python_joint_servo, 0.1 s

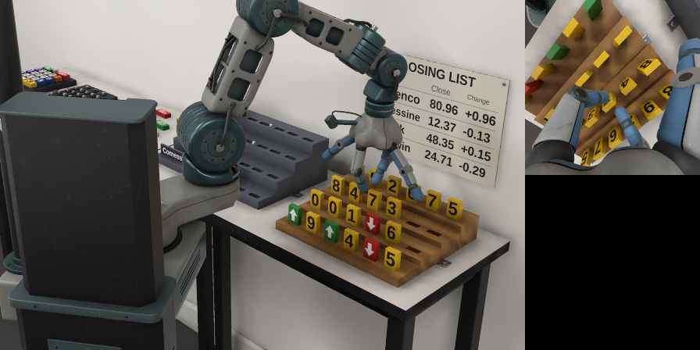R joints 41 20 17 108 -5 56 -21, 381 -411 64, 3 5 -100, 82 -57 0, 21, tips 0 -20 157, 124 0 138, 0 20 158, -124 0 138. Torso joints 553. Base. Camera -1149 -449 764, 90 16 -41, 18 -98 1
arm.servo_j([0.709, 0.347, 0.303, 1.886, -0.095, 0.979, -0.365])
arm.gripper.move(0.021)
arm.move_thumb(0.000, -0.020, 0.157)
arm.move_index(0.124, 0.000, 0.138)
arm.move_middle(0.000, 0.020, 0.158)
arm.move_ring(-0.124, 0.000, 0.138)
torso.move(0.553)
base.move(0.000, 0.000, 0.000)

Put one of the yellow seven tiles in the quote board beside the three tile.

arm.servo_j([0.725, 0.345, 0.351, 1.875, -0.084, 0.935, -0.390])
arm.gripper.move(0.022)
arm.move_thumb(0.000, -0.021, 0.157)
